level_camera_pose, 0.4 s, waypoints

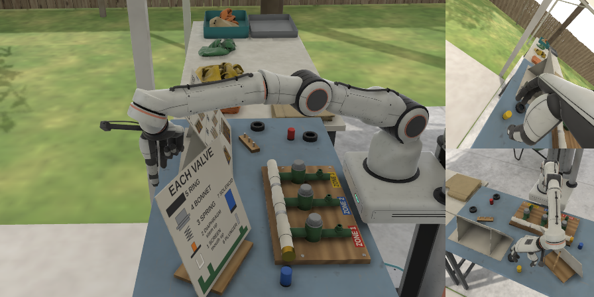R -195 690 1050, -1 100 0, 1 0 100, 68, tips 21 22 177, 34 111 178, 9 111 178, -14 57 94, -30 56 85. Base. Camera 1723, -1 51 86, 100 1 0
R451672513499600500501500600068t500500500i500500500m500500500r500500500l500500500 B500500500

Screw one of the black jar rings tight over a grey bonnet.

R460686527500600501543499590068m500499500
